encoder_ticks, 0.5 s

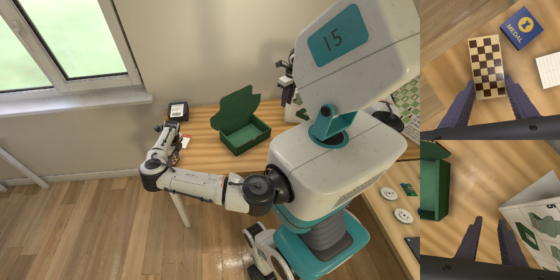R joints 98 50 -92 93 96 -94 38, 495 -276 912, 0 0 -100, 8 -100 0, 30. L joints 91 51 -107 81 81 -70 73, 562 378 776, 16 14 -98, 64 -77 0, 54. Torso joints 290. Base. Camera -159 433 1648, 63 -24 -74, -45 -89 -9
3168,2617,1004,3104,3139,975,2482,30,3078,2626,834,2971,2968,1249,2882,54,290,0,0,2048

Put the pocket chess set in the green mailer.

3170,2617,1005,3103,3140,973,2481,30,3188,2653,854,3067,3007,1132,2920,43,289,0,0,2048
